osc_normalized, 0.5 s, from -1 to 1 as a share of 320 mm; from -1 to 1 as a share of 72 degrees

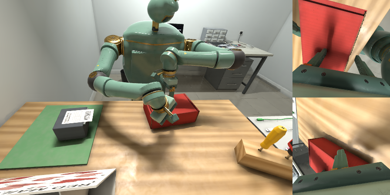R 557 40 63, -18 52 -84, 57 -64 -52, 0. L 407 48 85, 12 3 -99, -98 -17 -12, 89. Base. Camera 969 -140 498, -80 11 -59, 10 99 5

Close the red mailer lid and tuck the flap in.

[0.000, 0.000, 0.000, 0.000, 0.000, 0.000, 1.00, -0.001, 0.000, 0.008, 0.000, 0.000, 0.000, -0.61, 0.000, 0.000, 0.000]
